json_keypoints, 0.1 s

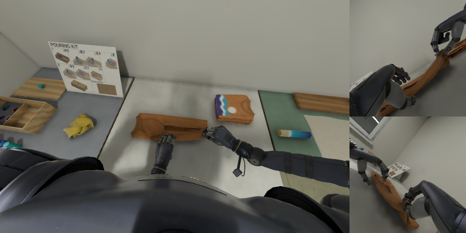R 349 -116 76, 34 58 -74, 38 64 67, 0, tips 16 41 123, 24 56 125, 7 55 125, -10 43 56, -22 42 51. L 297 45 46, 73 -15 -67, -67 2 -74, 45, tips 15 -17 125, 21 -76 125, 4 -77 125, -13 -77 122, -28 -79 110. Base. Head 8 60. Camera 116 9 638, 49 7 -87, 14 -99 0
{"right": {"points": [307.9, -184.8, 165.4, 345.4, -122.1, 69.7, 353.0, -109.3, 83.1], "thumb": [16.4, 40.7, 122.7], "index": [23.7, 56.3, 125.0], "middle": [6.8, 55.0, 124.5], "ring": [-10.1, 42.6, 55.6], "little": [-21.8, 41.7, 51.1]}, "left": {"points": [209.7, 62.3, 125.7, 275.5, 45.5, 21.7, 319.1, 44.0, 69.6], "thumb": [14.5, -16.9, 124.6], "index": [21.2, -76.5, 125.2], "middle": [3.9, -77.0, 125.5], "ring": [-12.7, -77.4, 121.9], "little": [-28.0, -79.4, 109.7]}, "base": [0.0, 0.0, 0.000], "head": [0.141, 1.049]}

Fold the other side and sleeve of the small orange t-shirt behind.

{"right": {"points": [308.1, -184.8, 165.0, 345.6, -122.0, 69.4, 353.2, -109.3, 82.8], "thumb": [17.1, 52.2, 118.5], "index": [21.9, 49.5, 122.5], "middle": [6.0, 49.4, 121.8], "ring": [-10.6, 42.5, 55.7], "little": [-21.5, 41.6, 51.2]}, "left": {"points": [211.8, 38.8, 127.2, 276.0, 19.6, 21.6, 323.6, 21.9, 73.6], "thumb": [14.6, -13.7, 124.5], "index": [21.1, -80.0, 125.2], "middle": [3.9, -79.1, 125.4], "ring": [-12.7, -79.7, 122.0], "little": [-27.0, -82.5, 109.6]}, "head": [0.143, 1.047]}
